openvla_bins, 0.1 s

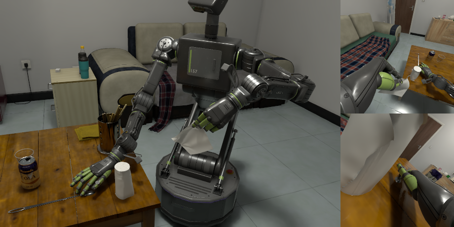R -290 307 1133, -30 95 13, -61 -8 -79, 2, tips 56 104 75, 22 118 119, 1 125 120, -18 145 97, -40 123 85. L 88 37 957, -58 52 63, 54 -33 77, 0, tips 15 -39 125, 18 -52 126, 6 -45 63, -10 -43 56, -22 -42 51. Camera 1323, 5 -90 -43

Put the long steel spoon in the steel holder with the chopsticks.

128 128 128 128 128 128 0 128 128 128 128 126 129 128 128 128 128 128 128 128 128 128 128 128 128 128 128 128 1 128 128 128 128 128 128 128 128 128 128 128 128 128 128 128
